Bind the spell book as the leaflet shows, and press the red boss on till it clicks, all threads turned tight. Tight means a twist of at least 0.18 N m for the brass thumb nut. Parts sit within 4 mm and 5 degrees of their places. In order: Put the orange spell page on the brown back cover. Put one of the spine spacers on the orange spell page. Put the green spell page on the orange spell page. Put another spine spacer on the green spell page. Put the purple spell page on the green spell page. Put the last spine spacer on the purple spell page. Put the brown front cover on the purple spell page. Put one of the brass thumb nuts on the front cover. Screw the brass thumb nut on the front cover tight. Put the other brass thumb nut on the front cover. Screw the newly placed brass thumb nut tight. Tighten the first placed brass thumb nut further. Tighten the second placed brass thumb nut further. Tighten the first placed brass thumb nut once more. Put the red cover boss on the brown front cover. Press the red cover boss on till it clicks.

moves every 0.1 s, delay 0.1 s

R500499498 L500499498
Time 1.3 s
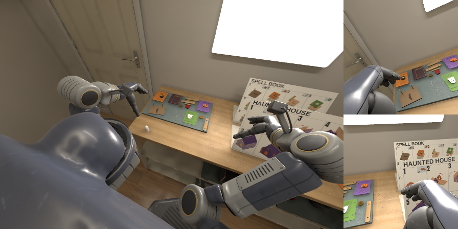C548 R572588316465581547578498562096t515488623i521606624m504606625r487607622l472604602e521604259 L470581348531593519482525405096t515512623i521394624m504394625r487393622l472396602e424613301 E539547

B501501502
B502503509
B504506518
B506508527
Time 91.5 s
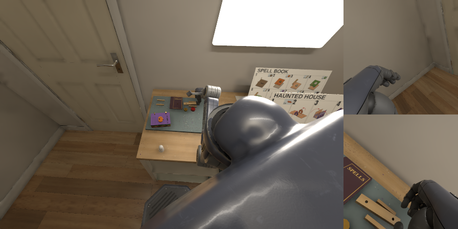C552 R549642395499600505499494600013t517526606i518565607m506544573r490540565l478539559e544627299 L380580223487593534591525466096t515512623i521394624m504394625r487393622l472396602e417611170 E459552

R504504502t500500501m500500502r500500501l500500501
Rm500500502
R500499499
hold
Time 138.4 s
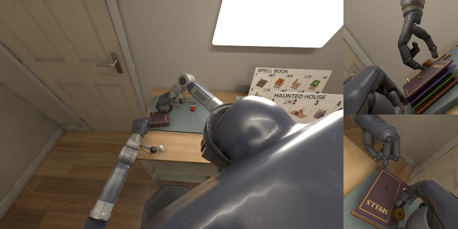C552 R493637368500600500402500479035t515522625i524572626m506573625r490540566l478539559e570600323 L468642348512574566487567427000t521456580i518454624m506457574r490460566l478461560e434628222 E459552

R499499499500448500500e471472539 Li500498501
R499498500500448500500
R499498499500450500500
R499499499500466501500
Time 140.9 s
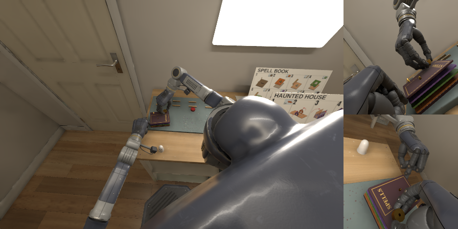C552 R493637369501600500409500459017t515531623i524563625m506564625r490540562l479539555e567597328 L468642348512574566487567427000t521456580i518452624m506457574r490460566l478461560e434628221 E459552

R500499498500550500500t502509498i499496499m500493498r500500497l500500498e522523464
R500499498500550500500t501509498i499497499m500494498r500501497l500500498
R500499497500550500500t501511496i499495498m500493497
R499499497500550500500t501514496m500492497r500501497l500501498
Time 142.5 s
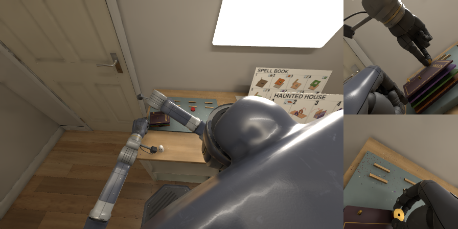C552 R493636368499600500535500594012t515534623i524561625m506561625r490543556l479542551e549618314 L468642348512574566487567427000t521456580i518452624m506457574r490460566l478461560e434628222 E459552

Rt500501500m500498500
Rt500501500i500499500m500499500 Li499499500
Rt500500499i500501500m499501500r500500499l500501499
Rt500499500i501502500m500502500r500500499l500501499
Rt500498500i500504500m500504500
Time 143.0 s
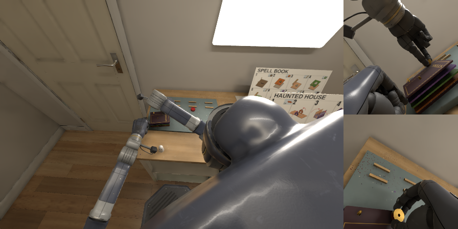C552 R493637368500600500535500594014t515532624i524562625m505562626r490543556l478542551e549618314 L468642348512574566487567427000t521456580i517454624m506457574r490460566l478461560e434628222 E459552

Rt500495500i500505500m500506500r500500501l500500501 Li500498501
Rt500491500i500508500m500509500r500499505l500498504 Li500498501
Rr500498507l500498505
Rt500494501m501504500r500499505
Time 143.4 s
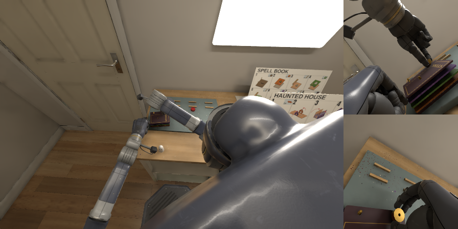C552 R493637368500600500535500594027t515526624i524569625m505569626r490542559l478541553e549618314 L468642348512574566487567427000t521456580i518453624m506457574r490460566l478461560e434628222 E459552

Ri500502500r500499505l500499504
Rr500499504l500499504
R501499499r500500502l500500502
R501499499500496500500r500500501l500500502
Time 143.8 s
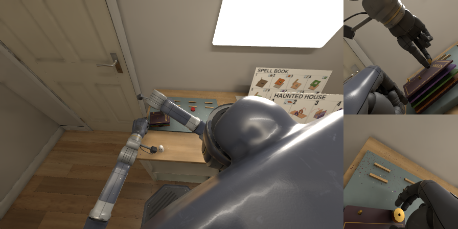C552 R493637368500600500535500594034t515522625i524572625m506572626r490540565l478539558e549618314 L468642348512574566487567427000t521456580i518453624m506457574r490460566l478461560e434628222 E459552

R501499499500479500500r500500501
R501499499500460500500e530502481
R502499498500451500500
R502499498500450500500e536492487
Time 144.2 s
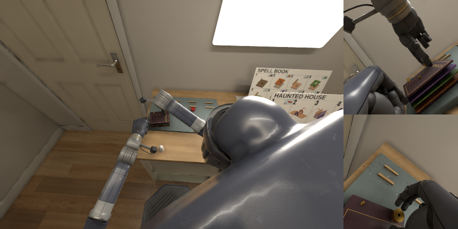C552 R493637368500600499495501600034t515522625i524572625m506572626r490540566l478539560e559619307 L468642348512574566487567427000t521456580i518453624m506457574r490460566l478461560e434628222 E459552

R501499499500450501500
R500499500500450501500
R500499500500450501500 Li499499500
R501499500500450501500
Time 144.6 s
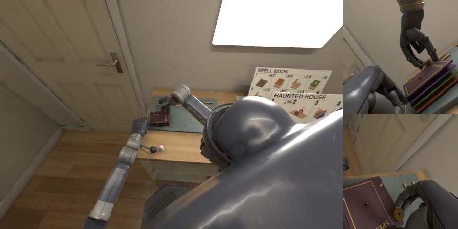C552 R493637368501600499427501569034t515522625i524572625m506572626r490540566l478539560e572611308 L468642348512574566487567427000t521456580i518453624m506457574r490460566l478461560e434628222 E459552

R501498500500450501500
R500498500500449501500
R500498501500449501500 Li500498501
R499499501500450501500e482475537 Li500498501
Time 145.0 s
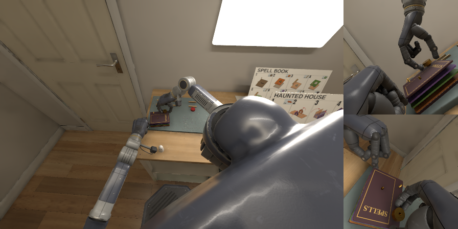C552 R494637369501600500400501500034t515522625i524572625m506572626r490540566l478539560e572601321 L468642348512574566487567427000t521456580i518454624m506457574r490460566l478461560e434628222 E459552

R499499499500450500500
R499498499501450500500
R499498499500450501500e464475532
R499499499500453500500
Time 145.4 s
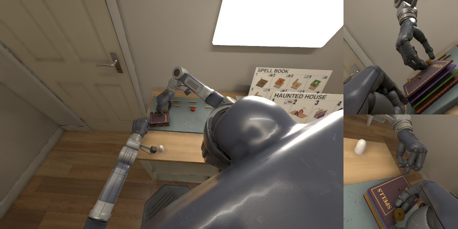C552 R493636369500600500428500431034t515522625i524572625m506572626r490540566l478539560e559590336 L468642348512574566487567427000t521456580i518453624m506457574r490460566l478461560e434628221 E459552

R499499499500471500500
R500499499500490500500
hold
hold
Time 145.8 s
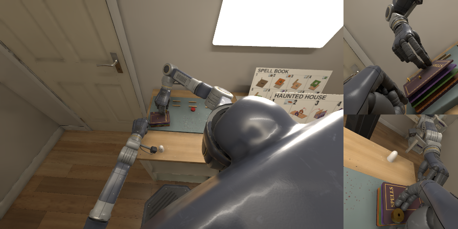C552 R494636369500600499456499410034t515522625i524572625m506572626r490540566l478539560e554586340 L468642348512574566487567427000t521456580i518453624m506457574r490460566l478461560e434628221 E459552

hold
hold
R499500499t500506500i500495500m500494500 Li499499500
R499500499
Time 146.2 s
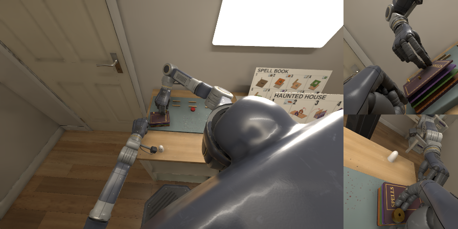C552 R493637369500600499456500410034t515522625i524572625m506572626r490540566l478539560e553586340 L468642348512574566487567427000t521456580i518453624m506457574r490460566l478461560e434628221 E459552

R499500499t500506500i500495500m500494500
Rt500506500i500495500m500495500 Li500498501
Rt500501500i500499500m500499500 Li500498501
R500499499501503500500t500504498i499498499m500497498r500500499l501500499
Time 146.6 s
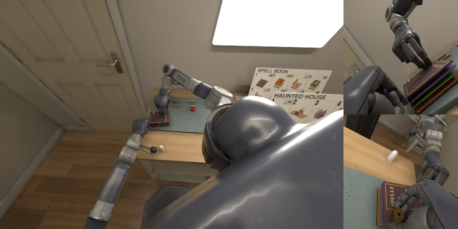C552 R493637369500600499456500410020t515530625i524566626m506565626r490540566l478539560e553587340 L468642348512574566487567427000t521456580i517453624m506457574r490460566l478461560e434628221 E459552

R501500498501521500500t501510496i499496498m500496497r500500497l501500497
R501500498500540500500t501516495i499493498m499492497e532517479
R502499498500549500500t502515496r500500497
R501498497500550500500i499493498r500500497l500500498
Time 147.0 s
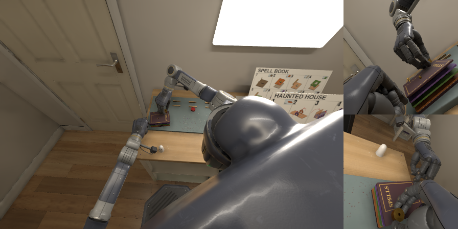C552 R493637369500600500424500435017t514532623i524565625m506563624r490540564l479539557e564593332 L468642348512574566487567427000t521456580i518452625m506457574r490460566l478461560e434628221 E459552

R500499497500550500500i499492498m500492497l500500498e529523465
R499499497500550500500t503514496r500500497l501501498
R499499497500550500500i499493498r500500497l501501498
R499499497500550501500t503513496l500501498
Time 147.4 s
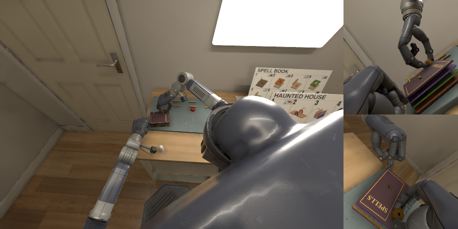C552 R493637369501600500400501505013t514534623i524563625m506561624r490540560l479540555e574603317 L468642348512574566487567427000t521456580i518452625m506457574r490460566l478461560e434628221 E459552

R499499497501550500500m500494498r500501497l500500498
R499499497500550500500i499494499l500500498
R498499498500550500500
R498500498500550499500t502510497r499501499l500501499e474519495
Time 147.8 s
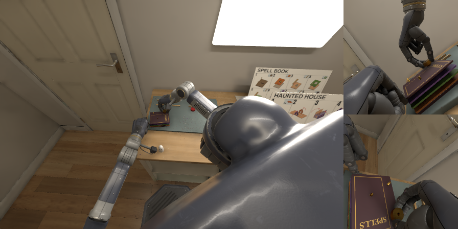C552 R493637368500600500430500572009t514536623i524562625m506559624r491541557l479540552e570613307 L468642348512574566487567427000t521456580i518453624m506457574r490460566l478461560e434628222 E459552

R498499498500551499500t502507498i499495499m500497499 Li499499500
R499500498500551499500t502505499i499496499m500499500r499501499l499501499e464511512
R499500498500550499500t503503499i499497499r500501499
R499500498500547499500t503502499m500501500r500501501l500500501e462500523
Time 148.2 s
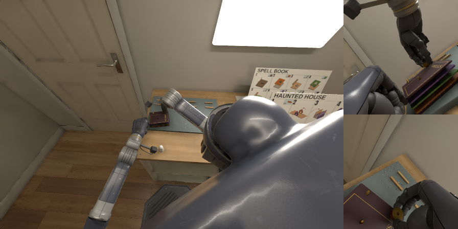C552 R493637368499600500499500600012t513534624i524563625m506560624r490542556l478541551e556618310 L468642348512574566487567427000t521456580i517454624m506457574r490460566l478461560e434628222 E459552

R499500498500530499500t503501499i499497499m500501500r500500502 Li499497501
Rt502501500i499497500m500501501r500499503l501499503
Rt503505499i499496499r500499503
Rt502509498i499495499m500497499r500500501l500500501
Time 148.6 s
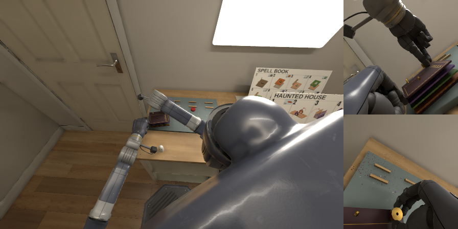C552 R493637368499600500534500594014t515533624i524563625m506561625r490542558l479541553e550618314 L468642348512574566487567427000t521456580i517452625m506457574r490460566l478461560e434628222 E459552

Rt500504499i499497499m500498499r500501499l500500499
Rt500501500i499498499m500499499r500500499l500500499
Ri500499500
Rt501501500i500499500m500500501r500499501l500500501
Rt501500500i500501500m500502501r500500501
Rt501498499i500501499m500503500
Rt501497500i500502500m500504500 Li499500500
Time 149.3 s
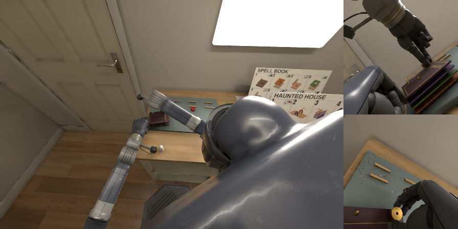C552 R493637368500600500534500594017t514532624i525567626m506561625r490541559l478541554e550618315 L468642348512574566487567427000t521456580i517452625m506457574r490460566l478461560e434628222 E459552

Rt501492500i499506500m500510500r500500502l500500501 Li499500500
R501499499t500491501i499507500m500510500r500498503l501499503 Li499500500
Ri499504500m500507500r500499505l501499504 Li499500500
Rm501502500r500499504l501498503 Li499500500
